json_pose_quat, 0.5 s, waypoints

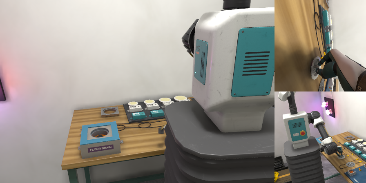R 7 -400 845, -58 -26 -77, 41 -91 0, 0, tips 15 36 125, 16 58 126, 6 44 68, -10 40 60, -21 40 55. Base. Camera 260 518 1384, -4 -94 -34, -100 5 -4
{"arm": {"position": [0.007, -0.400, 0.845], "rotation": [0.071, 0.920, 0.194, -0.333], "gripper": 0.000, "thumb": [0.015, 0.036, 0.125], "index": [0.016, 0.058, 0.126], "middle": [0.006, 0.044, 0.068], "ring": [-0.010, 0.040, 0.060], "little": [-0.021, 0.040, 0.055]}, "base": [0.000, 0.000, 0.000]}

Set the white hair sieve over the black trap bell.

{"arm": {"position": [0.025, -0.397, 0.895], "rotation": [0.090, 0.906, 0.247, -0.332], "thumb": [0.015, 0.044, 0.123], "index": [0.017, 0.051, 0.124], "middle": [0.006, 0.044, 0.067], "ring": [-0.010, 0.041, 0.059], "little": [-0.021, 0.040, 0.053]}}
